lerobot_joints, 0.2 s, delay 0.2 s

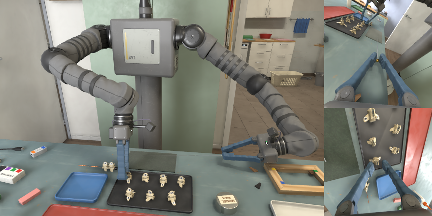R joints 81 6 -103 82 -140 81 -40, 584 75 829, 34 6 -94, 92 17 34, 26. L joints 13 58 -20 63 -86 118 -133, 420 408 843, 3 -96 -29, -95 -11 28, 8. Camera 1097 317 1291, -90 -20 -38, -21 98 0
{"right_j1.pos": 80.9, "right_j2.pos": 5.9, "right_j3.pos": -102.6, "right_j4.pos": 81.7, "right_j5.pos": -140.3, "right_j6.pos": 81.1, "right_j7.pos": -39.9, "right_grip.pos": 21, "left_j1.pos": 13.1, "left_j2.pos": 58.1, "left_j3.pos": -19.9, "left_j4.pos": 63.2, "left_j5.pos": -85.9, "left_j6.pos": 118.3, "left_j7.pos": -132.9, "left_grip.pos": 6}

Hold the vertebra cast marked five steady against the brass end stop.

{"right_j1.pos": 80.9, "right_j2.pos": 5.9, "right_j3.pos": -102.6, "right_j4.pos": 81.7, "right_j5.pos": -140.3, "right_j6.pos": 81.1, "right_j7.pos": -39.9, "right_grip.pos": 21, "left_j1.pos": 13.1, "left_j2.pos": 58.1, "left_j3.pos": -19.9, "left_j4.pos": 63.2, "left_j5.pos": -85.9, "left_j6.pos": 118.3, "left_j7.pos": -132.9, "left_grip.pos": 5}
